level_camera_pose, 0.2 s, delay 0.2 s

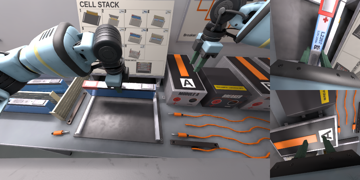R 282 274 381, 0 100 1, -7 1 -100, 50. L -66 319 287, 1 98 19, 7 -19 98, 32. Base. Head 0 50. Camera 461, 0 77 64, 100 0 0
R570569345500600501493501400050 L483580322501598519507481598032 B500500500 E500500

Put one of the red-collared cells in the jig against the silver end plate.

R570568345 L484586322501598519507481598000
